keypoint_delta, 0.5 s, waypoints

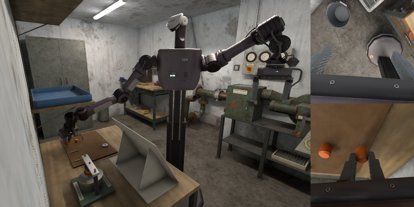R -618 542 1020, -37 90 23, -53 0 -85, 21. L 488 144 672, 0 100 0, -99 0 12, 110. Base. Camera 1410, 0 25 97, 100 0 0

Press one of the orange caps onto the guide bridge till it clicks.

R605453513421475440463475469 L501500501499500499499500499 B500500500
